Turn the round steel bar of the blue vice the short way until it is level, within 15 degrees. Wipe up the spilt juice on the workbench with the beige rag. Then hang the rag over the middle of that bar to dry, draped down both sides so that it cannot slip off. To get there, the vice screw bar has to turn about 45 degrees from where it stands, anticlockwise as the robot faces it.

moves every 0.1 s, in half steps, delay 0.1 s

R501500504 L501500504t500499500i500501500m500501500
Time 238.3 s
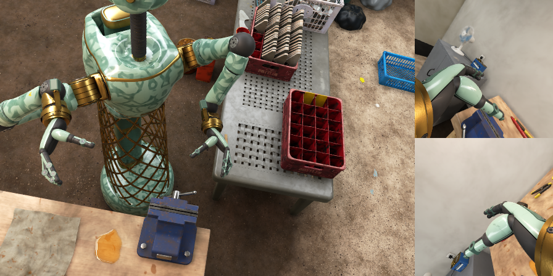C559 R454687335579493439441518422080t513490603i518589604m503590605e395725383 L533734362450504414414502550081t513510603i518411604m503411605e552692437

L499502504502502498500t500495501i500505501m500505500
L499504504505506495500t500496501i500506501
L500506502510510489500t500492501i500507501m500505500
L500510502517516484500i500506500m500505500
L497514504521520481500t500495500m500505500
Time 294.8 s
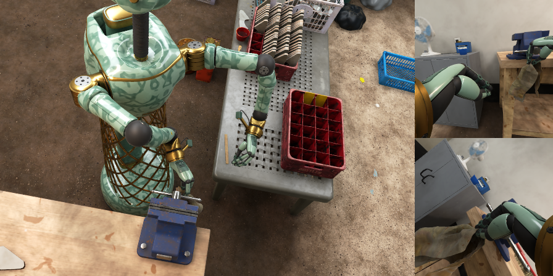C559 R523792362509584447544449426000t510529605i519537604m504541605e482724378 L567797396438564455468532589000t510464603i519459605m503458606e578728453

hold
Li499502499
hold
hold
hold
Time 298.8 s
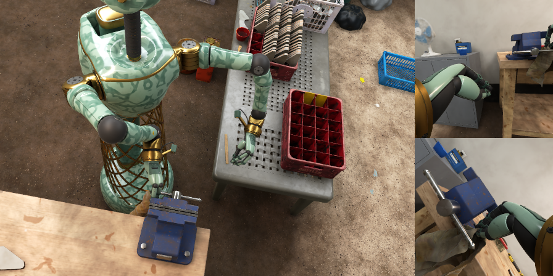C559 R498777351493582444519446418000t510530605i518538604m504541606e471712373 L567797397438564455468532589000t510464603i518459605m503458606e578729453

Rt504517494 L484496487
R475502492 L474492488
R482502497t504515495i498494497m501496498 L481494495
R489500502i498493497
R496500501t504516495 L500498502
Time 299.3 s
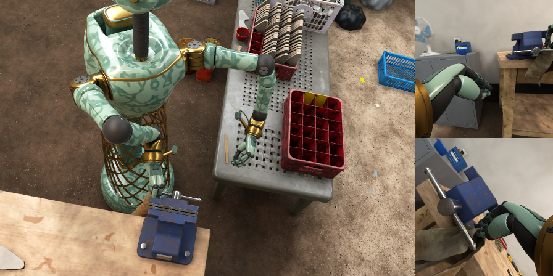C559 R497778350492582443519445418000t510530605i518538604m503540606e470712372 L566797396438564455469532589000t510464603i518459605m503458606e578728453

R500500500t504518494i498491496m501495497 L500500500
Rt504516494i498493496 L500500502
R502500500t504518494i498492496m500495497
Rt505520493i499490495m500494497
Rt505516495i501493497m500496498
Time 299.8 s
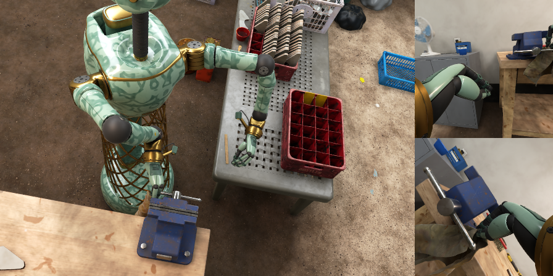C559 R497778350492582444519446418000t509529605i515538604m504541606e469711372 L567797396438564455468532589000t510464603i518459605m503458606e578728453

R496500501t505514496i501494497
Rt504511497i500495498m500497498
hold
hold
hold
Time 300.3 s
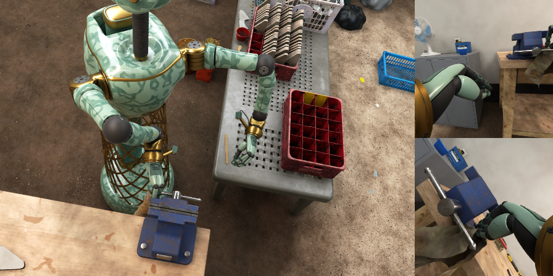C559 R497778350492582444519446418000t510530605i518538604m504541606e470711372 L567797396438564455468532589000t510464603i518459605m503458606e578728453

hold
hold
hold
hold
hold
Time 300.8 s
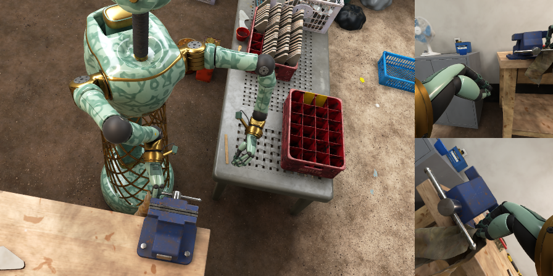C559 R497778350492582444519446418000t510530605i518538604m504541606e470711372 L567797396438564455468532589000t510464603i518459605m503458606e578728453

hold
hold
hold
hold
hold
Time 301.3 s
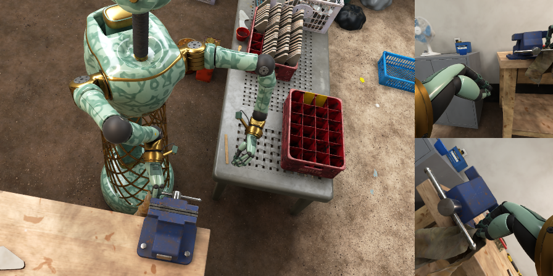C559 R497778350492582444519446418000t510530605i518538604m504541606e470711372 L567797396438564455468532589000t510464603i518459605m503458606e578728453

hold
hold
hold
hold
hold
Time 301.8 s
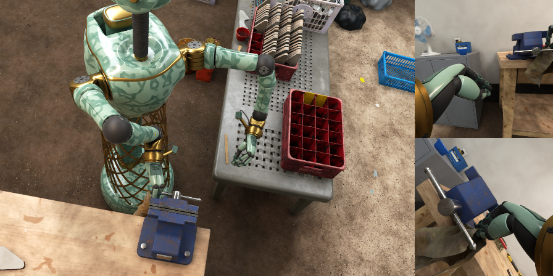C559 R497778350492582444519446418000t510530605i518538604m504541606e470711372 L567797396438564455468532589000t510464603i518459605m503458606e578728453

hold
hold
hold
hold
hold
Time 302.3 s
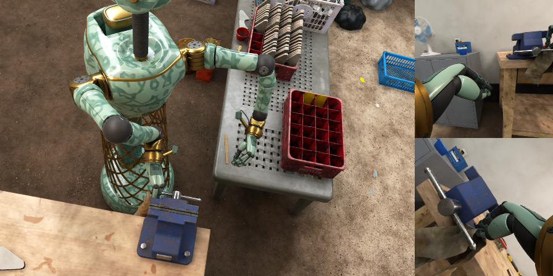C559 R497778350492582444519446418000t510530605i518538604m504541606e470711372 L567797396438564455468532589000t510464603i518459605m503458606e578728453

hold
hold
hold
R497496504
R498490510500498498500
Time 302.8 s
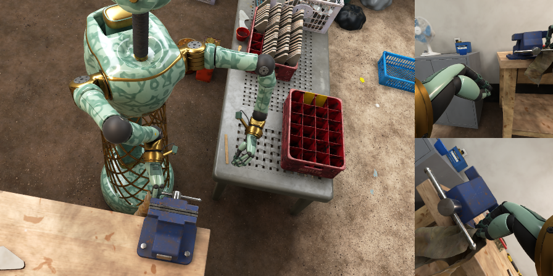C559 R497777350492582444519446418000t510530605i518538604m504541606e470711372 L567797396438564455468532589000t510464603i518459605m503458606e578728453

R503482517501498496500
R511478520503500494500
R517478519505502493500
R524482514510502489500
R529486511512504488500
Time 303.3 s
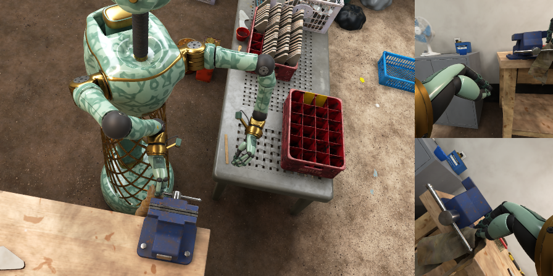C559 R501772354496584446516448416000t510530605i518538604m504541605e469708374 L567797396438564455468532589000t510464603i518459605m503458606e578728453

R529490509512504490500t503512496
R531496509512502490500t504514496i498494497m500496498
R531500511510500491500t504516495i498493497m500495498
R527506519505496495500t504517494i498492496m500495497
R520510524500494498500t504515495
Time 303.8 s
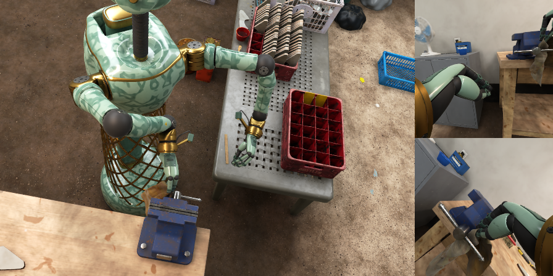C559 R510771357503589455510455411000t509530605i516539604m504541606e470707375 L567797396438564455468532589000t510464603i518459605m503458606e578728453

R514518525496492497500t504511497i501494498m500497498
R509526522496490497500e522524504
R503530519496490499500e520530501
R501532516496492501500
R500524512498494500500
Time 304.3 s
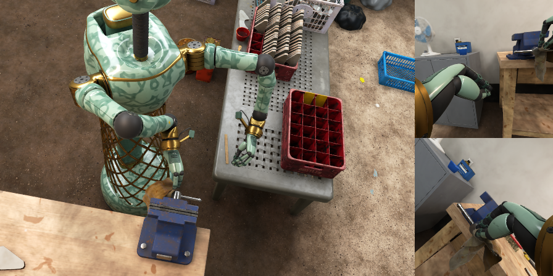C559 R514778363507588453517453414000t509530605i517539604m503541605e476712377 L567797396438564455468532589000t510464603i518459605m503458606e578728453

R499516508500496500500
R497508506500498500500
hold
Rt504511497
hold
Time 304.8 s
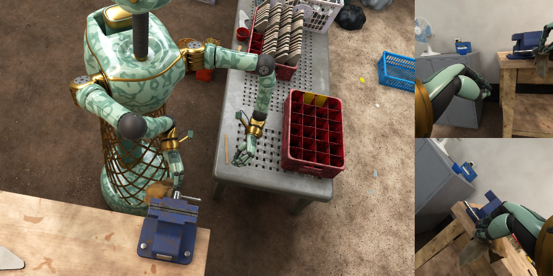C559 R515781364508588453519452414000t509530605i517539604m503541605e479715377 L567797396438564455468532589000t510464603i518459605m503458606e578728453

hold
hold
hold
hold
hold
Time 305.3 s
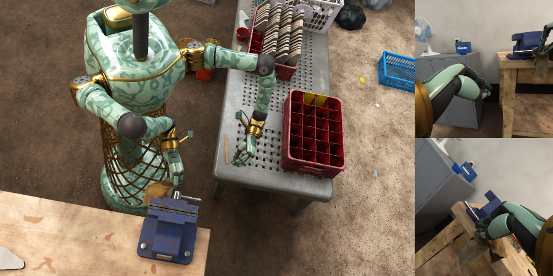C559 R515781364508588453519452414000t509530605i517539604m503541605e478715377 L567797396438564455468532589000t510464603i518459605m503458606e578728453

hold
R498496500
R500488498498498502500
R503480496498496502500
R505472495498496502500
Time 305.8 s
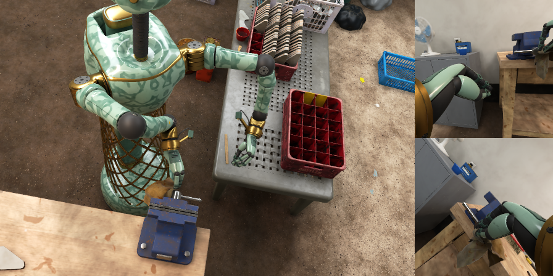C559 R515779363508587452520452415000t509530605i517539604m503541605e478714378 L567797396438564455468532589000t510464603i518459605m503458606e578728453

R505468493498494502500
R508468491497494504500
R512472488495494503500
R515478484495494503500
R517486481495492503500
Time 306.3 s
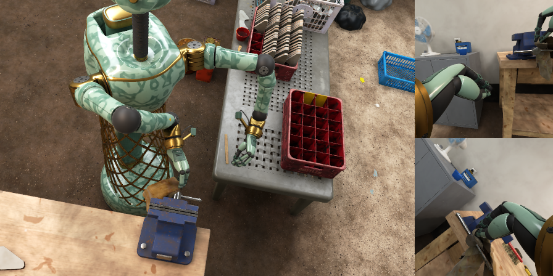C559 R518771361508586450526450417000t509530605i517539604m503541605e475708378 L567797396438564455468532589000t510464603i518459605m503458606e578728453

R522492477496492501500
R522494477496494501500
R520496479495494503500
R514496486
R508496491500496500500
